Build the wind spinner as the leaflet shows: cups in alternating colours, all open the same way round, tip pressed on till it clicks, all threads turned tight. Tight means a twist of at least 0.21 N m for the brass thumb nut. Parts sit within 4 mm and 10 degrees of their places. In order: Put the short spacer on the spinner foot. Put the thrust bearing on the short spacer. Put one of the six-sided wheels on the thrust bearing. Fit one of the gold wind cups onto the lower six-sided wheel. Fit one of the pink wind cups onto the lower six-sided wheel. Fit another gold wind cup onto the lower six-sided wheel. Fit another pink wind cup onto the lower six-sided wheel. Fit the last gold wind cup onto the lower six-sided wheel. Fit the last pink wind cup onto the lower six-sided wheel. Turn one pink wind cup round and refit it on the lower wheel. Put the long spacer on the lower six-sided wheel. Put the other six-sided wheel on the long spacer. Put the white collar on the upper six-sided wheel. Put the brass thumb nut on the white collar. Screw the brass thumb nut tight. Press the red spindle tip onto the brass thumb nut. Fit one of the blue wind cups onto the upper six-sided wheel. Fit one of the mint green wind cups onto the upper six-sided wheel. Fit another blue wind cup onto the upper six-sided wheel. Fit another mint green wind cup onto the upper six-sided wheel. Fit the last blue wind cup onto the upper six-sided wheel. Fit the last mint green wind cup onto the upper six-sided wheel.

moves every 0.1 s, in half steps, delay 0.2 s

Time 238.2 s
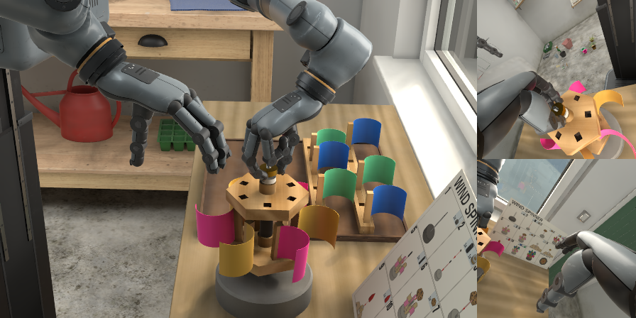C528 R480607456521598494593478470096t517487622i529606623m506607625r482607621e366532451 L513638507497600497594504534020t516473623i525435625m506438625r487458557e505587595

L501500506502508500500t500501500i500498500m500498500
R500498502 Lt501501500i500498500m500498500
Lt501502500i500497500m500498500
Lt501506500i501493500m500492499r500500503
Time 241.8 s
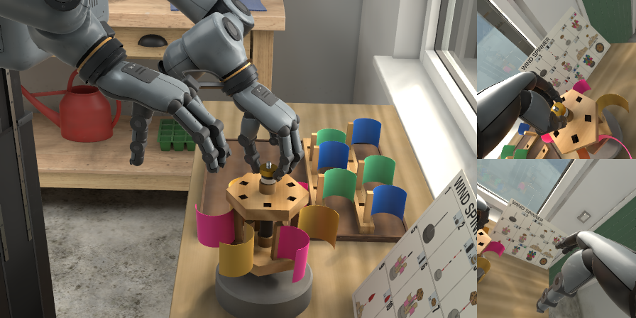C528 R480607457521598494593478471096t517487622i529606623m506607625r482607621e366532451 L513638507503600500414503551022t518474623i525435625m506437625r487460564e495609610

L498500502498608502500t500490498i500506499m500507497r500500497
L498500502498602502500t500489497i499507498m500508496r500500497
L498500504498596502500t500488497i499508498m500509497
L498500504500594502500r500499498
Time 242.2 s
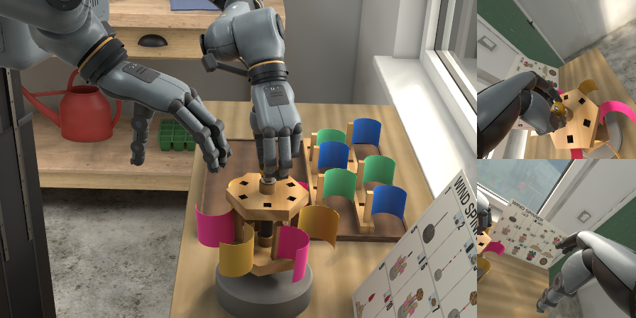C528 R480607457521598494593478471096t517487622i529606623m506607625r482607621e366532451 L513638507502600498471503596022t518473623i525434624m506436625r487460561e502597622

L498500504500598502500
L498500504500602502500m500510496r500499499
L500500504500608502500
R500498502 L500498504500602502500t502488497r500499499
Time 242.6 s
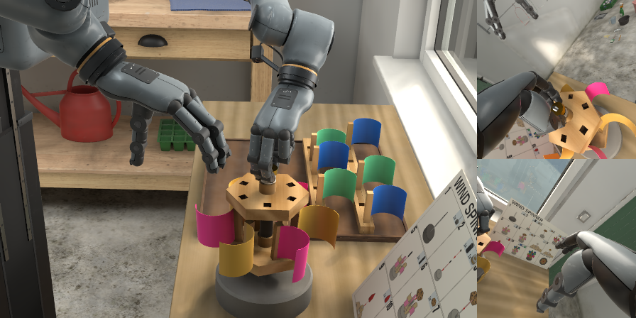C528 R480607457521598494593478470096t517487622i529606623m506607625r482607621e366532451 L513638507500600497552503585021t517473623i525435624m506436625r487459558e507588614

L500498504500584500500t502489497i500506498m500509496r500499499
L499498506502558500500t501495499i500503499m500504499
L499498506502532500500t499500500i500499500m500499500r500501501
L501498506500514500500t500501500r500501501
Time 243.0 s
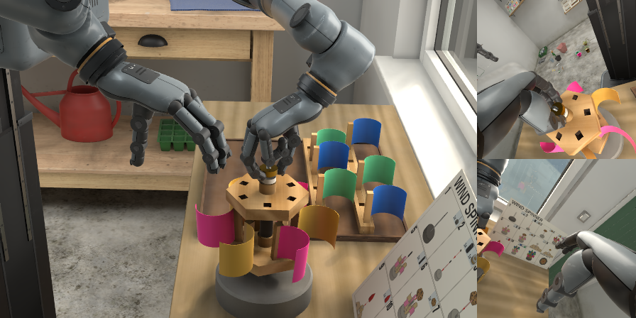C528 R480607456521598494593478470096t517487622i529606623m506607625r482607621e366532451 L513638507497600498596504528021t517473623i525435624m506436625r487458557e506585593

Lt500501500i500498500m500498500
L500500502500478498500t500502500i500497500m500498500
L500500498502446498500t500503500i500495500m500497499
L500500498502416500500t501504500i501494500m500493499r500501504e513516591
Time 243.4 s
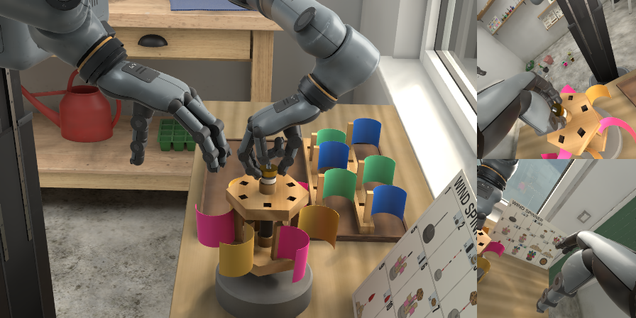C528 R480607457521598494593478471096t517487622i529606623m506607625r482607621e367532451 L513638508496600499599504513025t516475623i525434624m506433625r487459557e505584588

L500500500500396500500r500501505
R498500502 L498500502498392500500m500497500r500501506
L496498502498398500500t500501500r500500505
L496498500498402500500r500500504
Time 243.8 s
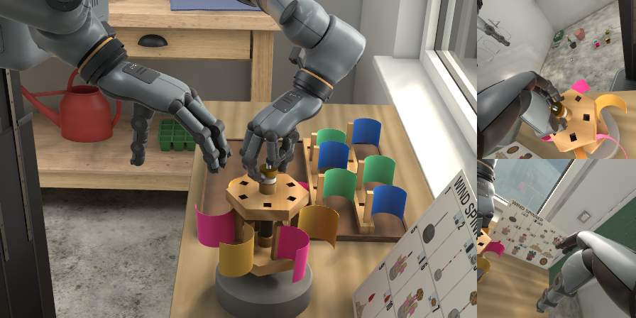C528 R480607457521598494593478471096t517487622i529606623m506607625r482607621e367532451 L513638508499600499576502565035t517478623i526428624m506427624r487460561e507587606

L496500497498406500500
L497500494498408500500
L498500496500402498500
L498498498500394498500
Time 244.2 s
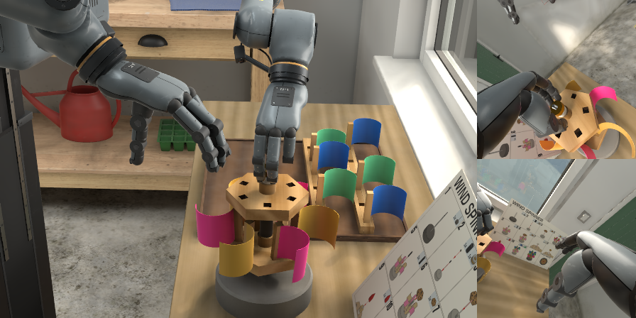C528 R480607457521598494593478471096t517487622i529606623m506607625r482607621e366532451 L513638508500600498519502598036t517479623i526427624m506426624r487460566e505590622

L500498498500390498500
L500498496500386496500m500501500
L502498496500396496500t500496500i500504500m500505500
L502498496500414498500
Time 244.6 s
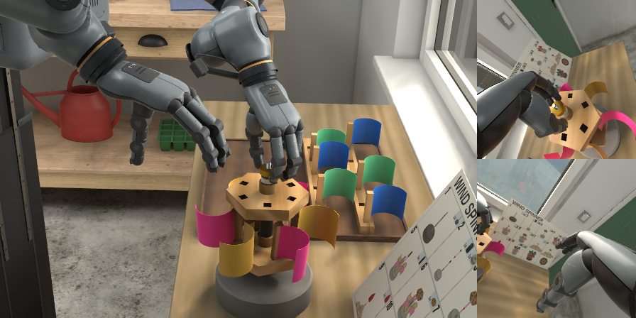C528 R480607457521598494593478471096t517487622i529606623m506607625r482607621e366532451 L513638508501600499437502577036t517479623i526427624m506426624r487460566e500602618

L500500498502444498500i500504500m500505500
Lt500497500i500504500m500505500
Lt500502500i500504500m500505500
R500498502 L500498502500500500500i500504500m500505500
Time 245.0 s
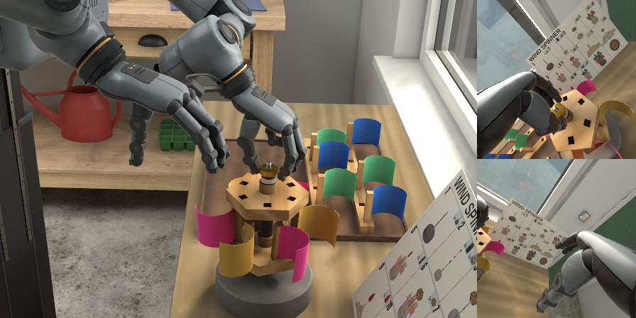C528 R480607456521598494593478471096t517487622i529606623m506607625r482607621e366532451 L513638507503600499403503524029t517476623i526431624m506431624r487460566e494610603

L500500500i500504500m500505500
Li500504500m500505500
Li500499500m500505500
Lt501496500i500501500m500501500
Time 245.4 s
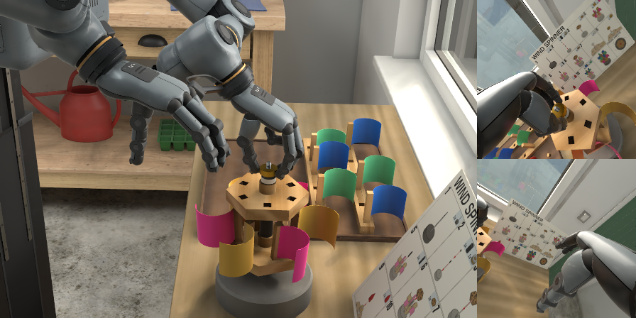C528 R480607457521598494593478471096t517487622i529606623m506607625r482607621e366532451 L513638508503600500403503523026t517478623i525435624m506437624r487460566e494610603

Lt501490499i500504499m500503498r500500498
Lt501484497i499507498m500506497r500500497
Lt501487497m500507497r500500497
L500500498500508500500t501492498i500505498m500505497r500500497
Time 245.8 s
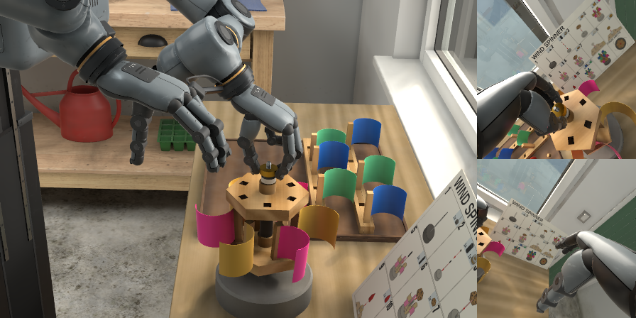C528 R480607457521598494593478471096t517487622i529606623m506607625r482607621e366532451 L513638508503600500403503523021t517475623i525436625m506439625r487460565e494610603

L500500500500536500500m500505498r500500497e516484534
L498500500500568500500m500504498r500500497
L496500500498592500500i500505499r500500497
L496500502498606502500t501491498m500505498
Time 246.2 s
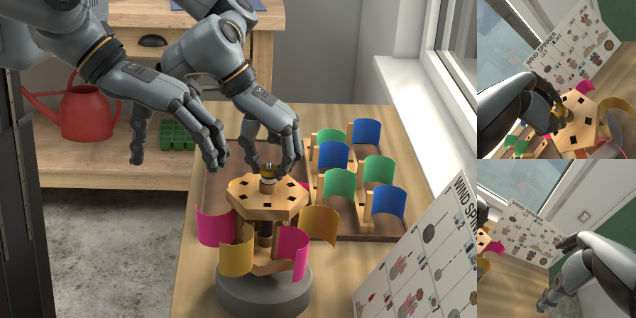C528 R480607457521598494593478471096t517487622i529606623m506607625r482607621e366532451 L513638507503600500409503541021t517475623i525436624m506439624r487460561e496608606

L496500502498614502500t501489498i499507499m500506498r500499498e530436565
L496500502498610502500t500489498i499509498m500507497r500499498
L497500504498600502500m500508497
L497502504498594502500r500499499
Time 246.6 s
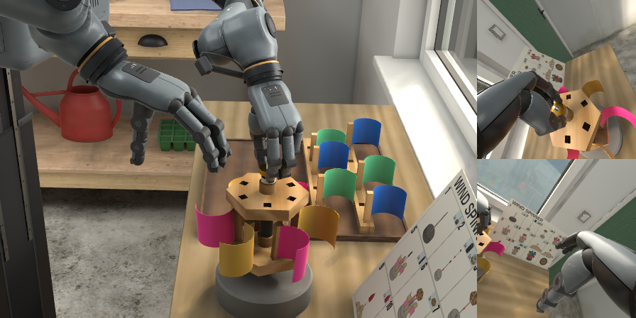C528 R480607457521598494593478471096t517487622i529606623m506607625r482607621e366532451 L513638507502600498467503594020t517473623i525434625m506438624r487459558e501598621

L497502504500592502500
R500498504 L499500506500592502500t502489497i499509497r500499499
L499500508500598502500
L499502508500604502500
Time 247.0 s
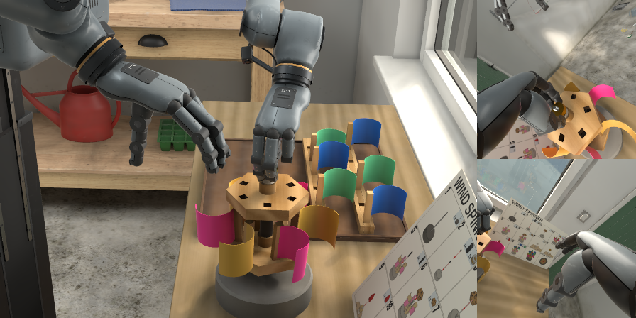C528 R480607456521598494593478470096t517487622i529606623m506607625r482607621e366532451 L513638507500600497538503593020t516473623i525435625m506438625r487458557e507586619

L499500508500604502500
L499500508502592502500
L499500508502572500500t501493499i500505499m500505498
L501498508502544500500t500499500i500501500m500501500
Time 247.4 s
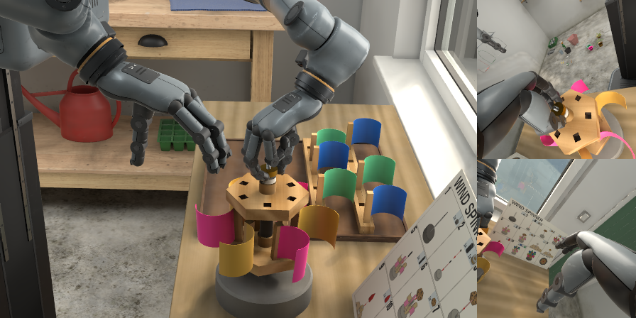C528 R480607456521598494593478470096t517487622i529606623m506607625r482607621e366532451 L513638507497600497591504541020t516473623i525435624m506438625r486458556e507584600

L501498510504522500500t500501500i500499500m500499500
L501500508i500498500m500498500
L501500506502490500500t501501500i500498500m500498500
R498500500 L500500504502460500500t501502500i500497500m500498500
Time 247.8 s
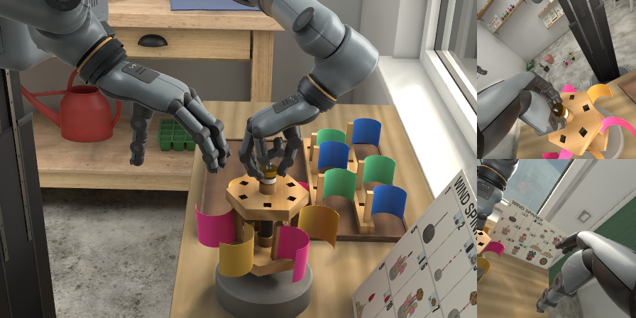C528 R480607457521598494593478471096t517487622i529606623m506607625r482607621e366532451 L513638507497600498599504513023t516475623i525434625m506437625r486458556e505583588

L500502504502428500500t501507500i501494500m500491499r500501503e516512579
L500502504502402500500m500489499r500502506
L500500504500392500500t500503500m500493499r500502508
L498498502500396500500t500499500m500498500
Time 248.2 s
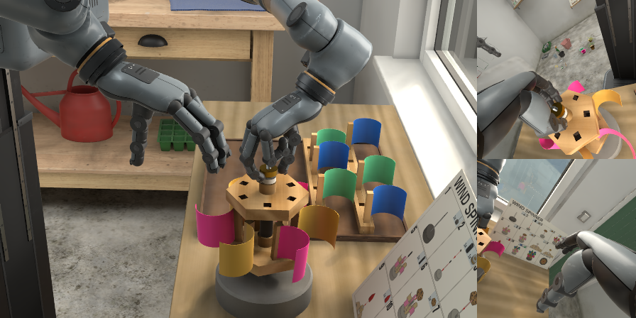C528 R480607457521598494593478471096t517487622i529606623m506607625r482607621e366532451 L513639508498600498587502550034t517480623i526429625m506430625r487458558e507584597

L498498500500404500500i500499500m500501500r500500504
L498500500500408500500
L496500498498410500500
L498500498498408500500r500500501
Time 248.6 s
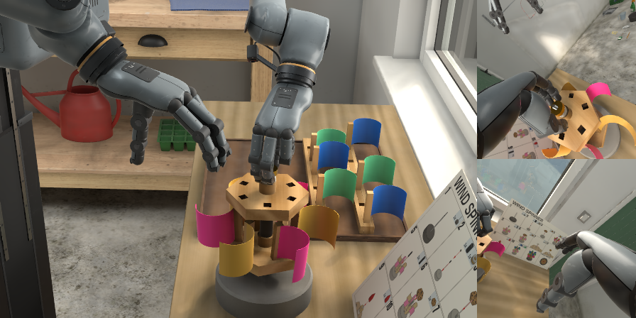C528 R480607457521598494593478471096t517487622i529606623m506607625r482607621e366532451 L513638508500600498528502596038t517480623i526427625m506426624r487460565e507585618

L500500498500402500500
L500500498500396498500
L502500496500390498500
L502498496500388498500t500498500i500503500m500502500
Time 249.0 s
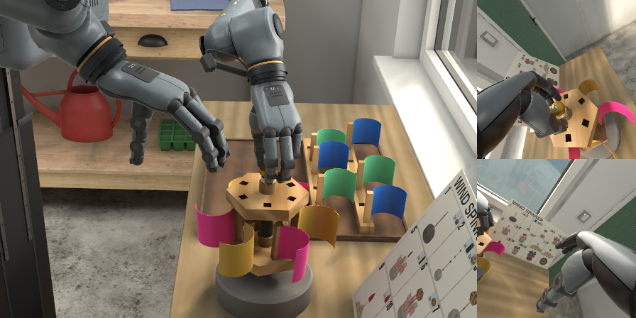C528 R480607457521598494593478471096t517487622i529606623m506607625r482607621e366532451 L513638508501600498458502591037t517480623i526426625m506426624r487460567e504593622

L502498498502398498500t500496500i500505500m500505500
L502498500502418496500i500505500e481524426
L502498500502454496500t500496500i500505500m500505500
L502498502500484498500i500505500m500504500
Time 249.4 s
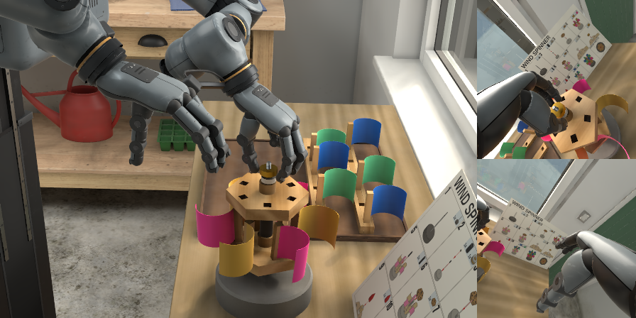C528 R480607457521598494593478471096t517487622i529606623m506607625r482607621e366532451 L513638507502600499409502542033t517478623i526429625m506428624r487460567e498605609

Lt500497500i500505500m500505500
Lt500502500i499505500m500505500
Li500501500m500505500
L500500500502504500500t499500500i500502499m500499500
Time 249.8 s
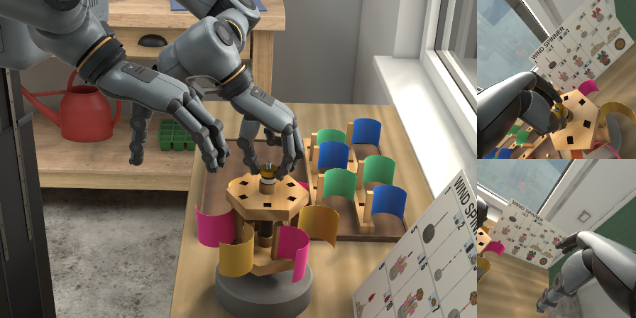C528 R480607457521598494593478471096t517487622i529606623m506607625r482607621e366532451 L513638507503600499403503523024t517476623i525435625m506435624r487460567e497606603

L498500500500530500500t500492499i500505499m500502499r500500499
L498500502500562500500t501487498i499507498m500504498r500500497
L498500504500588500500m500506497e524466578
L498502504498606502500t501487497i499508497m500506497r500500497
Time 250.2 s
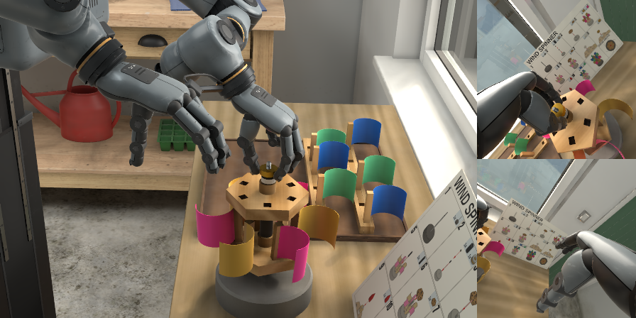C528 R480607456521598494593478471096t517487622i529606623m506607625r482607621e366532451 L513638507503600500408503538023t517475623i525436625m506436624r487460566e498605606

L498500504498610502500t500487496i499509497m500507497r500500497
L499500506498608502500t500486496r500500497
L500500504498600502500t500487497i499510497m500508497r500500497
L501500506498590502500r500500497
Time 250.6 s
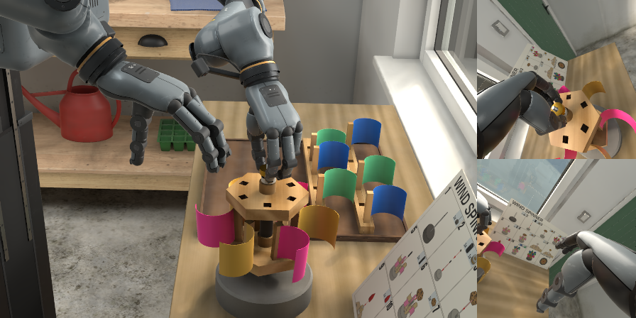C528 R480607457521598494593478471096t517487622i529606623m506607625r482607621e366532451 L513638507502600498462503592021t518473623i525436625m506436624r487460562e503596621

L503500506498586500500
L503500506498586500500r500499498
R502498504 L503500506500588502500
L503500506500596502500
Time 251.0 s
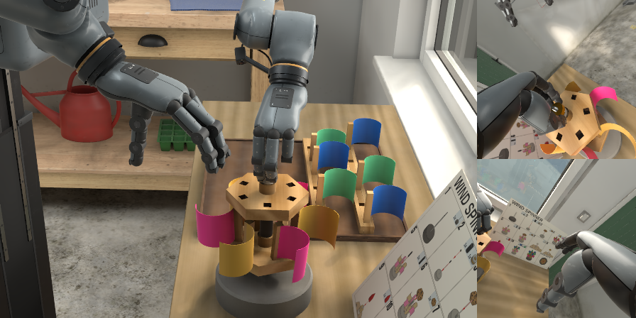C528 R480607456521598494593478470096t517487622i529606623m506607625r482607621e366532451 L513638507501600497530503595021t517473623i525436625m506436624r487460559e508584620

L502500504500606502500r500499499
L502500504500600502500
L502500504500586500500t501489497i499509497m500508497r500499499
L500500504500558500500t500495499i500504499m500504499
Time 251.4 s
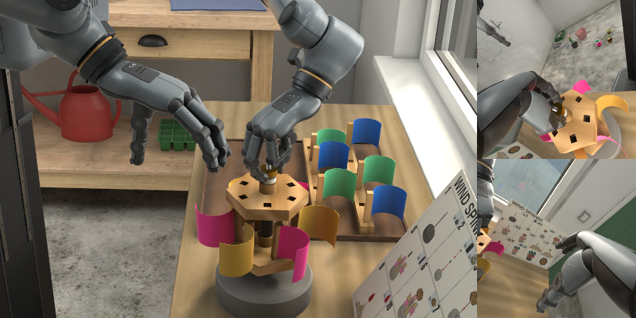C528 R480607457521598494593478471096t517487622i529606623m506607625r482607621e366532451 L513639507498600497587503549021t517473623i525436625m506436624r487458557e508583604

R498500502 L500498504502532500500t500501500i500499500m500499500r500501501
L500498504502516500500r500501501
L500500502t500501500i500498500m500498500
Lt500502500i500498500m500498500e502492496
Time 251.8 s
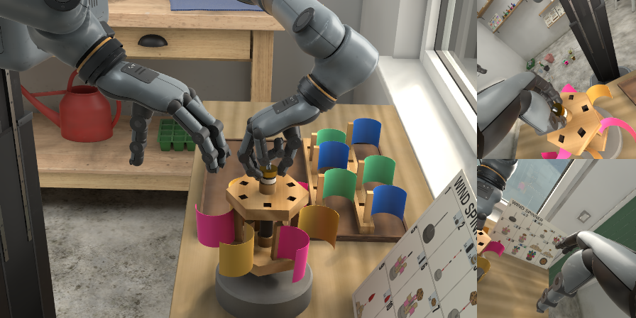C528 R480607457521598494593478471096t517487622i529606623m506607625r482607621e366532451 L513638508497600499599503513024t517475623i525435625m506434625r487458557e506582589

L500500500t500504500i500496500m500497500
Lt500505500i501493500m500493500r500501504
Lm500494500r500501505
Lm500497500r500501506
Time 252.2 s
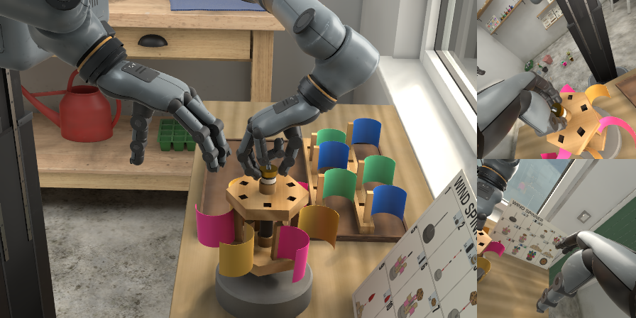C528 R480607457521598494593478471096t517487622i529606623m506607625r482607621e366532451 L513639508497600499599503512030t516477623i525432625m506431625r487459558e505581588

Lr500500505
L502500500r500500504
hold
hold
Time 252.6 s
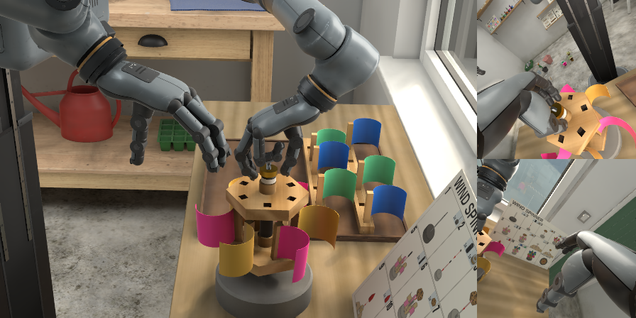C528 R480607457521598494593478471096t517487622i529606623m506607625r482607621e366532451 L513639508497600499599503512037t516480623i526427625m506426625r487460564e505581588

hold
L498498498500468500500
L496498497502432500500
L496498502502408500500
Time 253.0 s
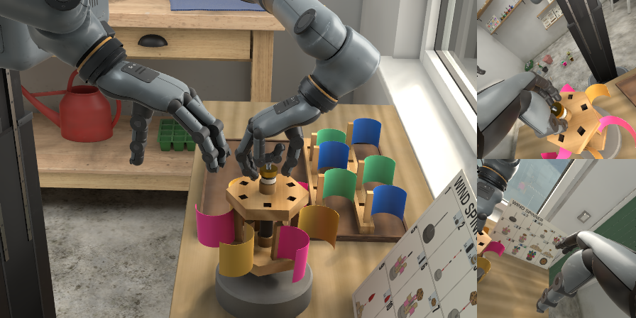C528 R480607457521598494593478471096t517487622i529606623m506607625r482607621e366532451 L513639507497600499599503515037t516480623i526427625m506427625r487460566e505581587

L498500504500394498500e512502615
R500498502 L498500504498396500500
L498500500498404500500
L496500497500410500500e492510563
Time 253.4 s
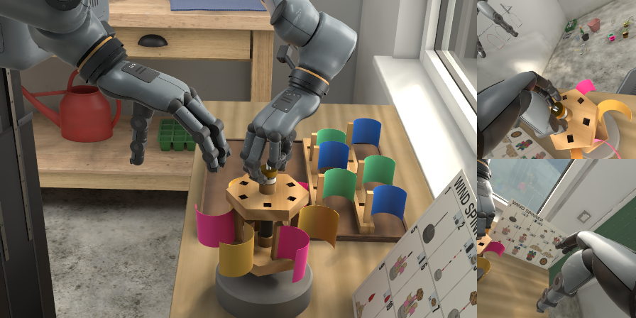C528 R480607457521598494593478471096t517487622i529606623m506607625r482607621e366532451 L513638508499600499564501576037t516480623i526427625m506427625r487460566e508583607

L496500497498412500500e483536546
L498500498498412500500
L498500500498406498500
L498500498500398498500
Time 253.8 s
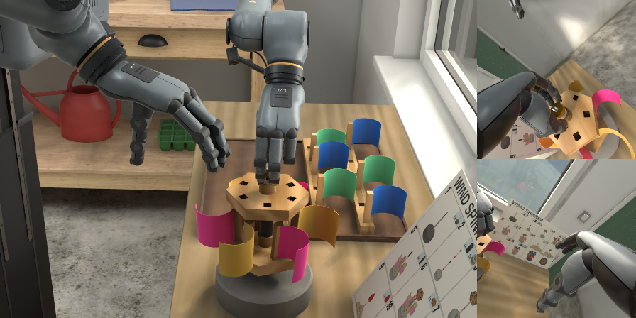C528 R480607457521598494593478471096t517487622i529606623m506607625r482607621e366532451 L513638507500600498501502600037t516480623i526427625m506427625r487460566e507585621

L500498496500392498500
L502498496500388498500i500501500m500501500
L502500496500394498500t500495500i500505500m500505500
L500500496502410498500m500505500
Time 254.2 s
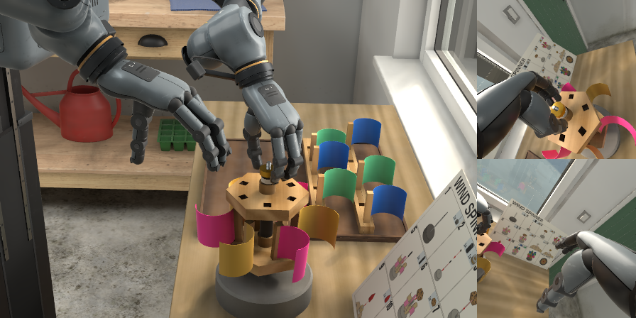C528 R480607457521598494593478471096t517487622i529606623m506607625r482607621e366532451 L513638507501600499430502572037t516480623i526427625m506427625r487460566e502598618

R500500500 L500498500502440498500i500505500m500505500
Lt500497500i500505500m500505500
L500500502t500497500i500505500m500505500
L500500500500500498500t500501500i500505500m500505500
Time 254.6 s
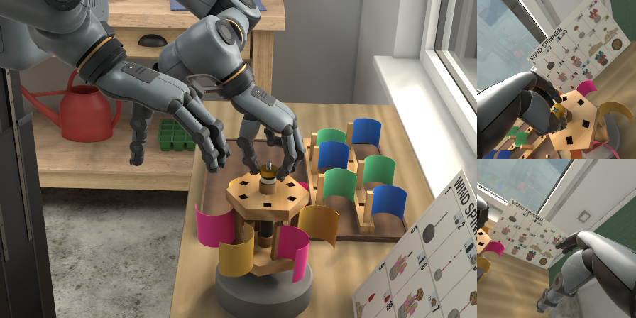C528 R480607456521598494593478471096t517487622i529606623m506607625r482607621e366532451 L513638507502600499403502523027t516476623i525432625m506432625r487460566e497606604

Li500501500m500505500
Lt501495499i500502499m500502499
L498502500500518500500t501487498i500505499m500503498r500500498e510490517
L498502502500544500500i500505499r500500497
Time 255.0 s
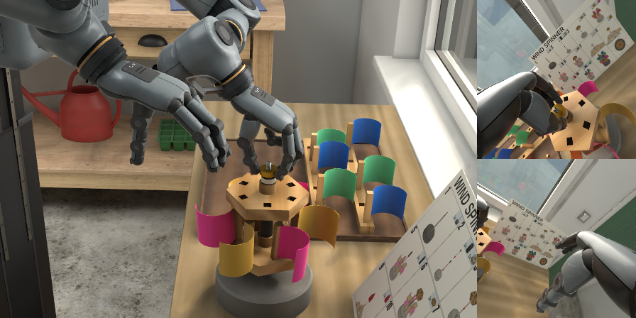C528 R480607457521598494593478471096t517487622i529606623m506607625r482607621e366532451 L513638507503600499403503523024t516477623i525435625m506437625r487460566e497606603

L498500502500570502500m500504498r500500497
L498502502500590502500t501488497i499507498m500505498r500500497
L498502502498600502500t501487496i499508497m500506497r500500497e521452572
L498502502498602502500t501486496i499509497m500507497r500500497
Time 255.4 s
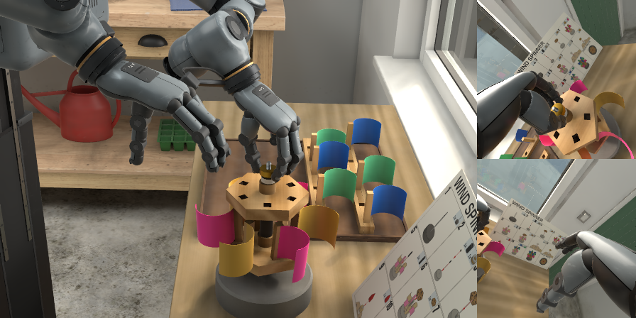C528 R480607457521598494593478471096t517487622i529606623m506607625r482607621e366532451 L513638507503600499419503559022t517474623i525435625m506436625r487460563e500603611

L498500502498598500500r500500497
L500500502498594500500
L500502502498590502500r500499498
L502500502500588502500
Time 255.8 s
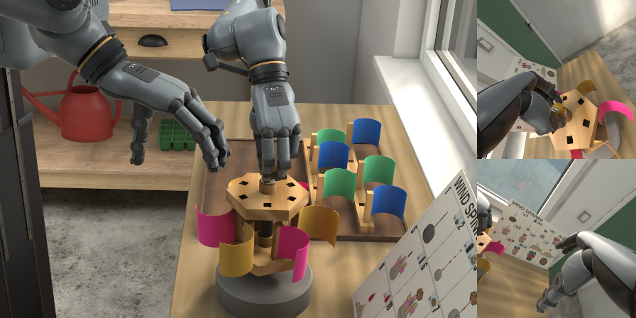C528 R480607457521598494593478471096t517487622i529606623m506607625r482607621e366532451 L513638507502600498482502598021t517473623i525435625m506436624r487460559e504591622

L502500502500590502500
L500500502500596502500r500499498
L500500500498598502500
L500500500498586502500
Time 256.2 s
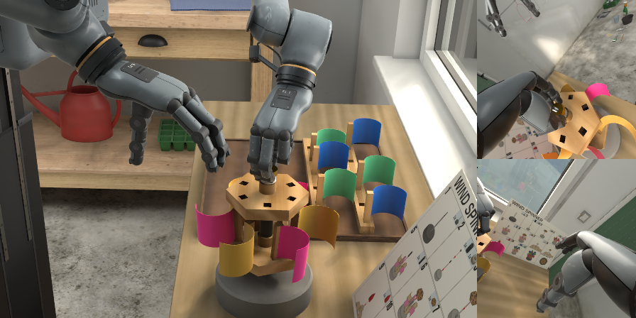C528 R480607457521598494593478471096t517487622i529606623m506607625r482607621e366532451 L513638507500600498549502587021t517473623i525435625m506436624r487459558e508582616

L498498500500570502500t500490497i499507498m500505498
L498498500500548500500t500497499i500502499m500502499
L498500500500526500500t500501500i500499500m500499500r500500501
L500498500502510500500i500498500m500498500
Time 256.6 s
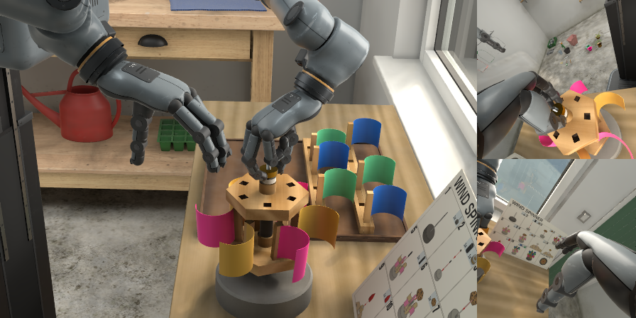C528 R480607457521598494593478471096t517487622i529606623m506607625r482607621e366532451 L513638507497600498589503545022t517474623i525435625m506436624r486458556e508583600

L500498500502498500500t500501500i500498500m500498500
L500500500500472500500t500502500i500498500m500497500
L498500502500442500500t500505500i501494500m500493500r500501501e510502563
L498502504502418500500t500505500i501494500m500493500r500501505
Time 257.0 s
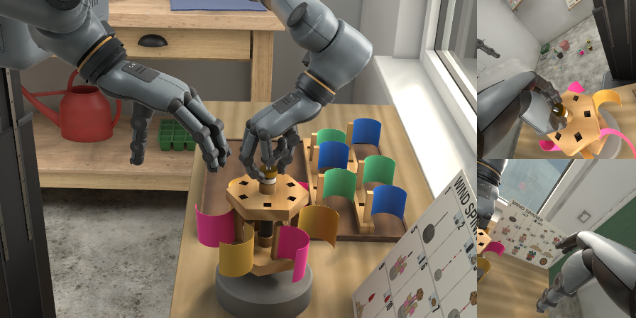C528 R480607457521598494593478471096t517487622i529606623m506607625r482607621e366532451 L513638507497600499592503539026t517476623i525433625m506434624r487458557e507582596

L500500504502404500500r500501505
L500500502500404500500t500501500r500501506
L498500498498408500500r500501505e492508565
L496500497498412498500e483536546
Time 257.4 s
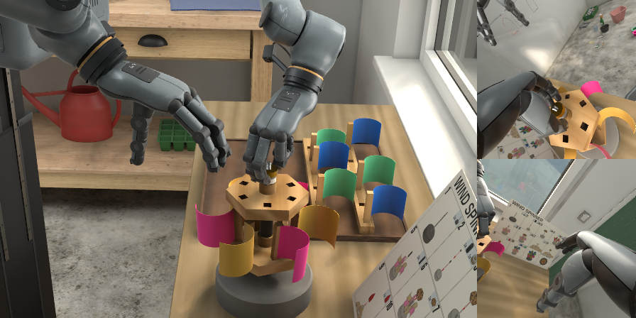C528 R480607457521598494593478471096t517487622i529606623m506607625r482607621e366532451 L513638508499600499548501588037t517481623i526427625m506427624r487459562e509582612

L496500497498414498500r500500502
L498498498498412498500
L500500498500404498500
L502500498500396498500
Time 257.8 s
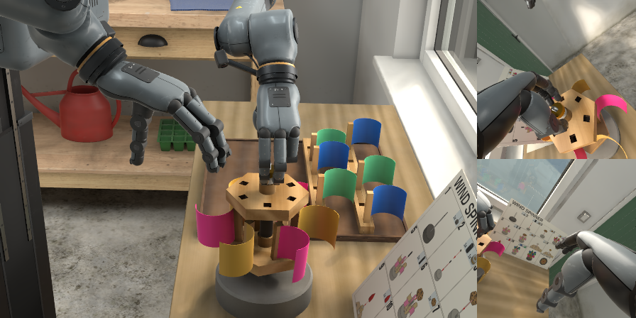C528 R480607457521598494593478471096t517487622i529606623m506607625r482607621e366532451 L513639507501600498483502599038t517481623i526427625m506427624r487460566e506588622

L502498498500394498500
L502498498502398498500t500497500i500504500m500503500
L502500498502412498500t500496500i500505500m500504500
L500500498502434498500m500504500e484518437
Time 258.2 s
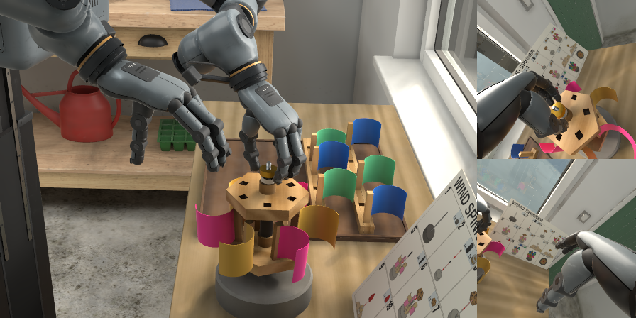C528 R480607457521598494593478471096t517487622i529606623m506607625r482607621e366532451 L513638507502600498419502559037t517480623i526427625m506427624r487460567e501601615

L500498500502466498500t500497500i500505500m500504500
Lt499497500i500505500m500504500
Lt499497500i500505500m500504500
Lt500502500i500505500m500504500
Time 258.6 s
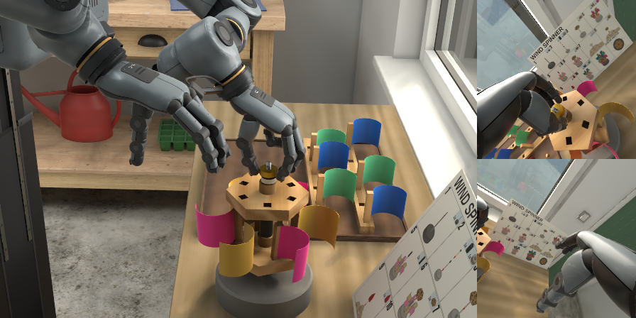C528 R480607456521598494593478471096t517487622i529606623m506607625r482607621e366532451 L513638507503600499403503523028t517476623i525433625m506432624r487460567e497605603

L500500500500498500500i500500499m500504500
Li500499499m500504500
L498500500500500500500t500498500i500502500m500499500
Lt500493499i500505500m500502499r500500499
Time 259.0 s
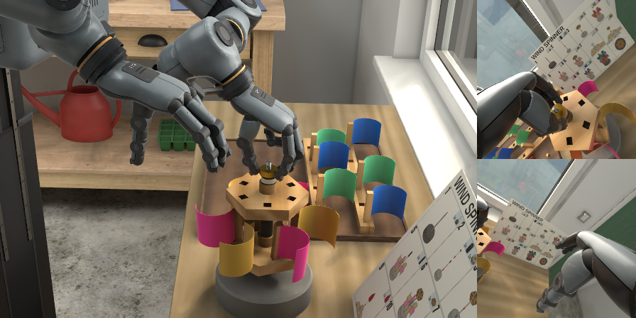C528 R480607457521598494593478471096t517487622i529606623m506607625r482607621e366532451 L513638507503600500402503522026t517478623i525435624m506436624r487460567e497605603

Lt500491499i499506499r500500497
Lt500493499m500503499
L498502502t501493499i500506499m500504499r500500497
Lt501491498i499507498m500504498r500500497
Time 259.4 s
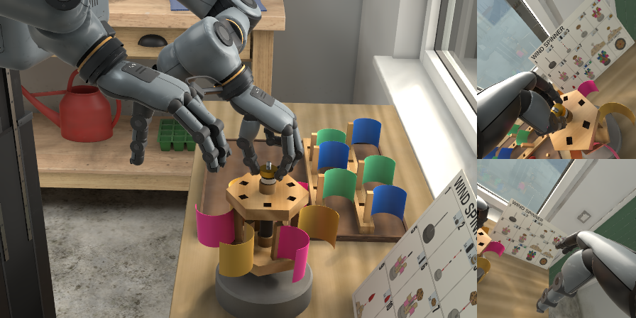C528 R480607457521598494593478471096t517487622i529606623m506607625r482607621e366532451 L513638507503600500403503522023t517475623i525436625m506436624r487460565e497605603

Lt501490498m500505498r500500497
L498500500t501489498i499508498r500500497
Lt501486497i499509497m500506498r500500497
Lt503476492i499515495m500511495r500499498
Lt504468488i498519493m500515493r500499498
